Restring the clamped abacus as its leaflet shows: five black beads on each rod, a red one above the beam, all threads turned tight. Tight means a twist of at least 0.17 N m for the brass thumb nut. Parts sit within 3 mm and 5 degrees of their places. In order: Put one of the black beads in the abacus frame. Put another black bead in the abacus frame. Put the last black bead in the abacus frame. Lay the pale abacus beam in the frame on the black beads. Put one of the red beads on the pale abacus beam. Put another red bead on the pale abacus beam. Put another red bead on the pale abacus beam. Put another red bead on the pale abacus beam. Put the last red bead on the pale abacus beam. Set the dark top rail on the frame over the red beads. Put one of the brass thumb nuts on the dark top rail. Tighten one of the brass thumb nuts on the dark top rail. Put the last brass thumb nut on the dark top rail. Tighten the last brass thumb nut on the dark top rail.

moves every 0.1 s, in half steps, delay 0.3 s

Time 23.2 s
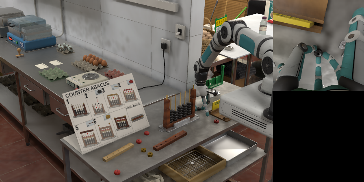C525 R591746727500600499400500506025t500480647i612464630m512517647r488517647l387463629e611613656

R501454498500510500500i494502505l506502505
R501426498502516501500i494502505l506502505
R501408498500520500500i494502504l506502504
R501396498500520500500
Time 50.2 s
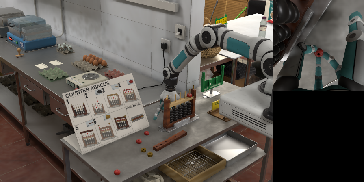C525 R546746709500600500461500592023t500481645i606466635m512516645r489515645l398467639e588615645

R501454498i493502504
R503424499i493502504
R503406499
R503396499i495502502
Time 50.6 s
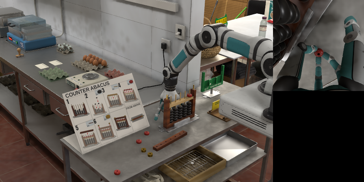C525 R546744709500600500461500592023t500481645i599468640m511516645r489515645l403469642e588613645

R503394499
R504392498
R509392494
R516394487
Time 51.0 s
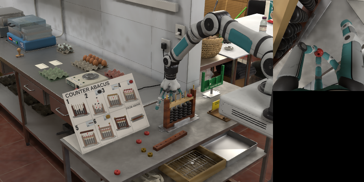C525 R546726709499600500461500592023t500481645i592470644m511517645r489515645l405469643e589598643

R524398482
R536414471498490499500
R549436463498480499500
R560464453500470500500
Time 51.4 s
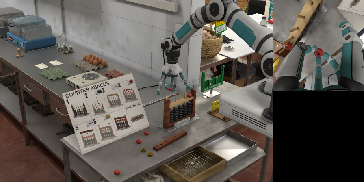C525 R548703708499600500461500592023t500481645i589471645m511517645r489515645l405470643e593581637

R562488450500466500500m497493497
R551510459498474499500
R534520474498484499500
R516516487
